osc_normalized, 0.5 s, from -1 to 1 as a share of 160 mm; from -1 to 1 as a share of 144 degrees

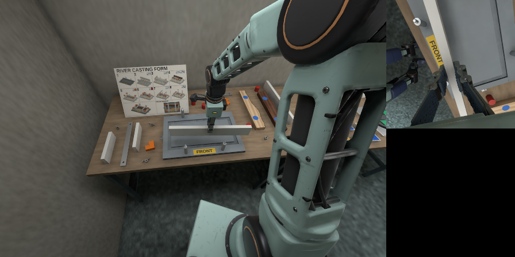R 429 205 1010, 1 0 -100, 95 30 1, 17. Base. Head 17 52. Camera -9 157 1559, 59 18 -79, 29 -96 0

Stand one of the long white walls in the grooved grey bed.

[-0.093, 0.104, -0.458, -0.003, 0.000, 0.030, 1.00, 0.000, 0.000, 0.000, 0.000, 0.000]
